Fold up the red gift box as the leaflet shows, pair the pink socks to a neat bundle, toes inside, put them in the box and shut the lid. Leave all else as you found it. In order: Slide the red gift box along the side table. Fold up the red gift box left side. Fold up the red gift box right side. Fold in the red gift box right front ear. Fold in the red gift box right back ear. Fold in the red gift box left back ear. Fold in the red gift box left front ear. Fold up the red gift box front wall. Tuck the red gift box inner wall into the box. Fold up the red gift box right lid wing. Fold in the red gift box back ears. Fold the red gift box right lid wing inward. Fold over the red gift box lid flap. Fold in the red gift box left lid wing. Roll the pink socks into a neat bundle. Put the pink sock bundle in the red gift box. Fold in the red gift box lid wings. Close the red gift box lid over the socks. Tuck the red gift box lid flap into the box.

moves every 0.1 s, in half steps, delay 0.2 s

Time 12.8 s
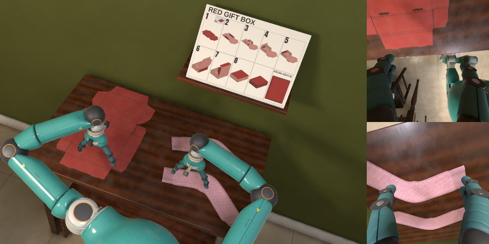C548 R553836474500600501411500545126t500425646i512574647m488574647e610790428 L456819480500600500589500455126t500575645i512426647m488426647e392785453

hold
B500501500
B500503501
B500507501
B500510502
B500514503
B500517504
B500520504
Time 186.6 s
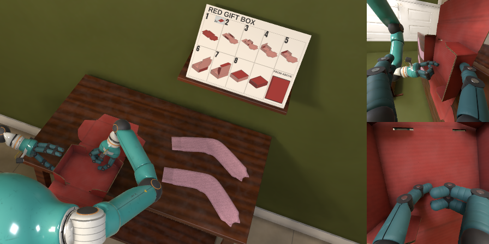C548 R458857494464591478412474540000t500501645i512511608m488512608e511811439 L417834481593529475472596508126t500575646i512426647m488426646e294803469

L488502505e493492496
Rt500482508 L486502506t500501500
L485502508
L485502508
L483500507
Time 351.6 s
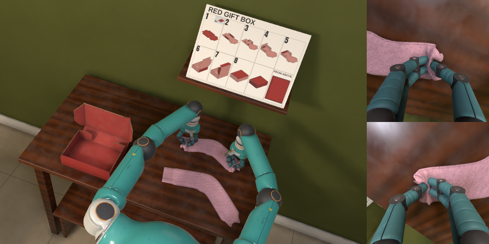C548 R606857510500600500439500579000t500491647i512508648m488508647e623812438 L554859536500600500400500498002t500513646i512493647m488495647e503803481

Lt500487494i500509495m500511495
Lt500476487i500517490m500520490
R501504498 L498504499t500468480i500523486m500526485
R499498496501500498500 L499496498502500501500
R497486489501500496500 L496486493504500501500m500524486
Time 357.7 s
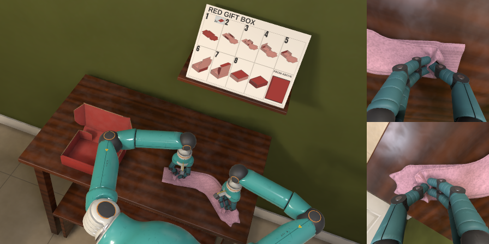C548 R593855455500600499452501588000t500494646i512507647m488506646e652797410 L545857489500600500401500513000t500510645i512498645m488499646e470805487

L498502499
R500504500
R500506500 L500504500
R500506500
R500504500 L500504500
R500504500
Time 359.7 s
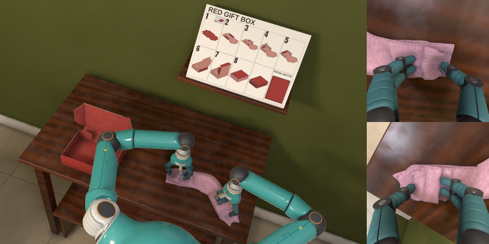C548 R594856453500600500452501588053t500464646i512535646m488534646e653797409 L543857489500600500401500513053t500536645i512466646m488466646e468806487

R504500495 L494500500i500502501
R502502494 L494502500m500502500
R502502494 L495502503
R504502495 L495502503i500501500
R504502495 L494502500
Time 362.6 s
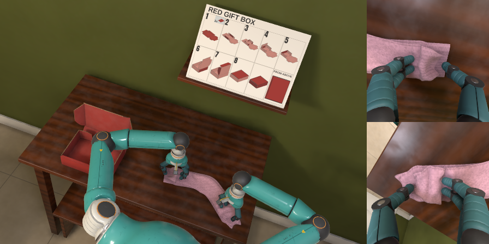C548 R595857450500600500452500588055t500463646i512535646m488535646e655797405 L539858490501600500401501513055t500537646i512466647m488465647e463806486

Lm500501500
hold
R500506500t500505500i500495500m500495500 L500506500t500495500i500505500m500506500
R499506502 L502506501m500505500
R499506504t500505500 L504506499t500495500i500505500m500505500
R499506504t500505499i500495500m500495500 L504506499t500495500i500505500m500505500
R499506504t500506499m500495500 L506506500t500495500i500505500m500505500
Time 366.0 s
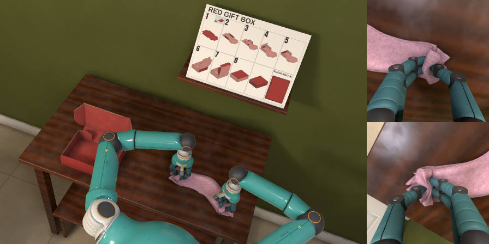C548 R593857455500600500452500588001t500491645i512509646m488510646e652798410 L545858489500600500401500513000t500508646i512491646m488491647e470807487

Ri500477488m500476488
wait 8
R499498502499500502500 L499504502499500498500
R497488503501500502500 L498504501498500491500
R494476506505500504500 L498504501498500485500
R491468510507498504500 L496504501498500480500
R490466514 L498502501497500476500
R488468517502496501500 L498502499497500476500
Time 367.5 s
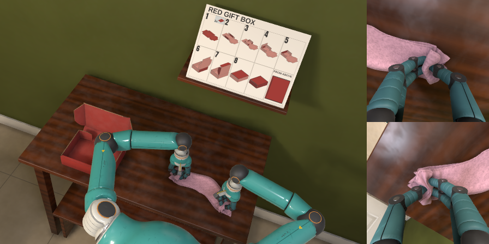C548 R592854456498600502452497587000t500492645i512509646m488510646e652797410 L545858489508600499401508513000t500508645i512492646m488491647e466808486

R485470521502496501500 L498502499497502476500
R483474522500496500500 L498502501497502476500
R482478524498494499500 L498502501497500476500
R479482527497494497500 L498500499497500476500
R479488529497494497500 L498500499497500476500
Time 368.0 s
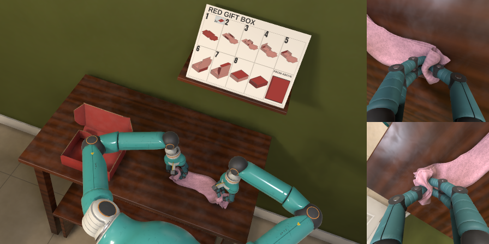C548 R588846461497600504449495586000t500492645i512509646m488510646e650794413 L544858489530595496405530513000t500507645i512491646m488491647e454811484

R477492528495494496500 L500502500496500478500
R480496523497494497500 L499500502498500480500
R486498519499496498500 L499500502500500487500
R493498510498498499500 L500500500500500494500
hold
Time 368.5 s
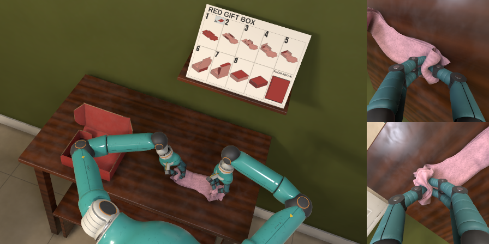C548 R583843468500600500444500583000t500492645i512509646m488510646e642794422 L544857489547588493413548512000t500506645i512492646m488491647e444815481

Lt500471481
hold
R500502500
R494502505
R488504511499498498500
R482506519495496496500
R479510527495494496500
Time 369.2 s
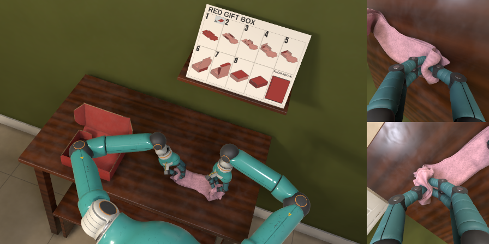C548 R582843469500600499443500582000t500492645i512509646m488510646e641794424 L544857489549587493414549512000t500506645i512492646m488491647e442816480

R477512527495494496500
R477514527495494494500
R476518524494494494500
R479522521494496494500e463502526
R482526519495496496500
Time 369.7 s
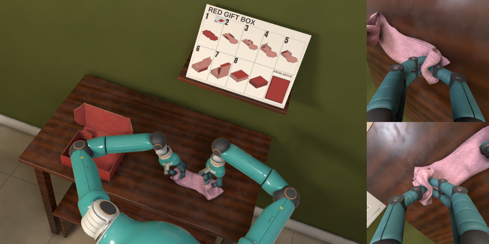C548 R576845475504600495440506580000t500492645i512509646m488509646e632795432 L544857489549587493414549512000t500506645i512492646m488491647e442816480

R482526518497496497500
R486524512497498497500
R491518508497498497500
R496510505
hold
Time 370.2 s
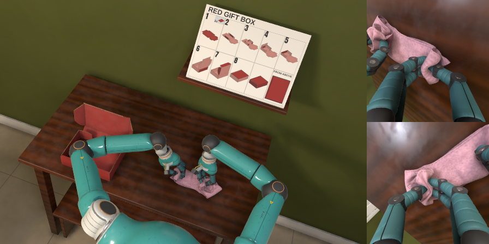C548 R571852480508599490438513577000t500492645i512508646m488509646e623797438 L544857489549587493414549512000t500506645i512492646m488491647e442816480

hold
hold
R498502501506500506500t500526484i500481490m500480490
R495502503515500513500t500508493i500496496m500495496
R495500503518500516500t500486500i500514500m500513500
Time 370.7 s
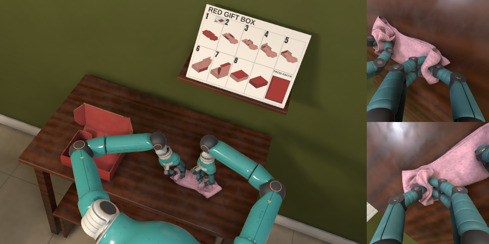C548 R571853481508599489437513577000t500492645i512508646m488509646e622798439 L544857489549587493414549512000t500506645i512492646m488491647e442816480

R494498505518500516500t500478501i500520501m500519501
R494498505518500516500t500476502i500522502m500521502
R494498506519500514500t500485501i500513501m500513501
R494496506518500516500t500495500i500505500m500505500
R492496506518500516500i500499500
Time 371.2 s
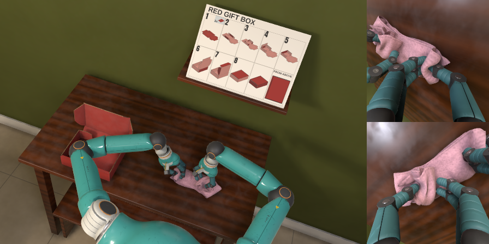C548 R569853483493599508437489577043t500469646i512529647m488529647e632801433 L544857489549587493414549512000t500506645i512492646m488491647e442816480

R493496504518500516500t500502500i500499500m500499500
R493498504516500515500
R492496506518500516500t500501500
R494496506518500516500e523506478
R494494505518500516500
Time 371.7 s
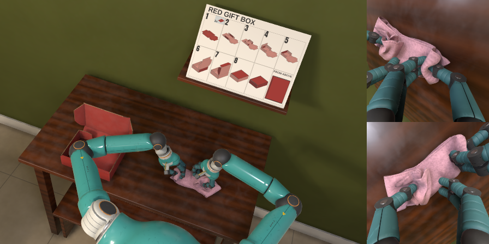C548 R567852484480595523439470574042t500470646i512529647m488529647e637803428 L544857489549587493414549512000t500506645i512492646m488491647e442816480

R495494503517500513500
R495496503515500513500
R495498503510500509500
R497498503505500504500
hold
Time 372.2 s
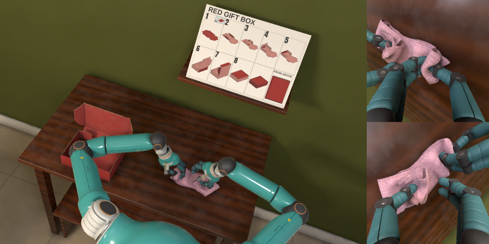C548 R565850486469588537444452568042t500470646i512529647m488529647e644806422 L544857489549587493414549512000t500506645i512492646m488491647e442816480

hold
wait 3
R500486500
R500468500
R507448496
R516440488
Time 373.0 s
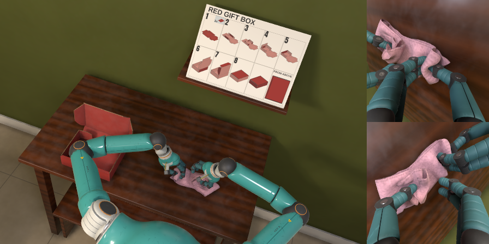C548 R564849486468587538445451567042t500470646i512529647m488529647e644806421 L544857489549587493414549512000t500506645i512492646m488491647e442816480

R531450474
R541468460
R550478452
R551486449e544480432
R554490447
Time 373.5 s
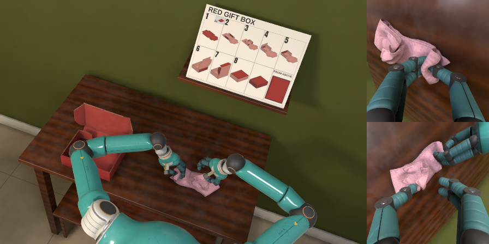C548 R570837481468587538445450567042t500470645i512529647m488529647e649799415 L544857489549587493414549512000t500506645i512492646m488491647e442816480

R551494449499500502500
R551496449
R550498451
R542498458
R530498471
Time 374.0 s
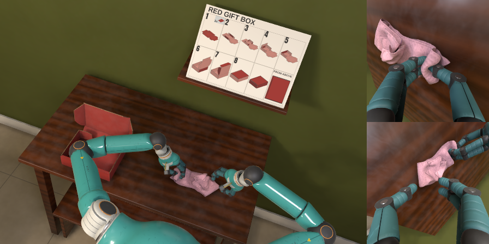C548 R584834466468586539445450567042t500470646i512529647m488529647e659795395 L544857489549587493414549512000t500506645i512492646m488491647e442816480

R515500486
R506500495
hold
R500500500
L500498500
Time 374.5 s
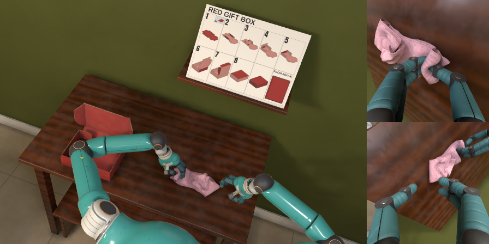C548 R591834460468587538445450567042t500470646i512529647m488529647e662792384 L544857489549587493414549512000t500506645i512492646m488491647e442816480

R502500499 L500490500501500502500
R506500495 L502480501500502506500
R509498492 L504470499500502513500
R510498488 L509462498501502517500
R510496488 L515458498503504518500
R510496488 L520458498503508518500
